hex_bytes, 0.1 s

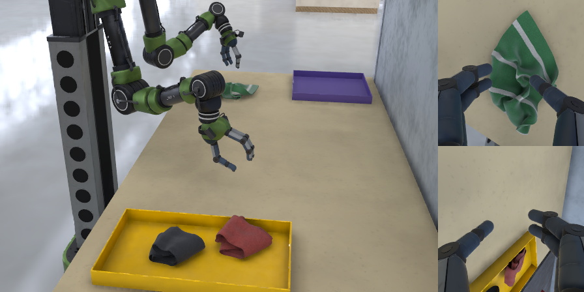R 62 660 1293, 64 73 -23, 71 -68 -21, 49, tips 0 -33 146, 12 32 147, -12 32 147. L 64 647 2235, 18 98 7, 53 -4 -84, 52, tips 0 35 146, 12 -34 146, -12 -34 146. Base. Camera 1571, 0 43 90, 100 0 0

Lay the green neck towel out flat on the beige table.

95C7BF7817EF7C18649DB8008008008008008008008008008288178038077F07C5950800800800800800800800800800800800800
